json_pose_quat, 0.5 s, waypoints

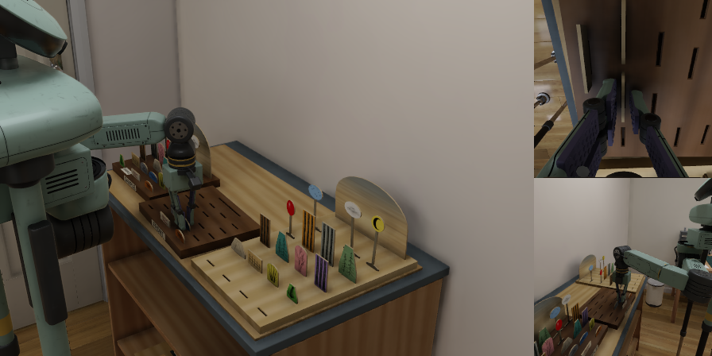R 574 150 54, 0 0 -100, 98 -22 0, 14. Base. Camera -196 -957 784, 62 66 -42, 73 -68 1
{"arm": {"position": [0.574, 0.150, 0.054], "rotation": [0.000, 0.781, 0.624, 0.000], "gripper": 0.014}, "base": [0.000, 0.000, 0.000]}

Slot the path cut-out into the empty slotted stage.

{"arm": {"position": [0.575, 0.144, 0.076]}, "base": [-0.001, 0.000, 0.000]}
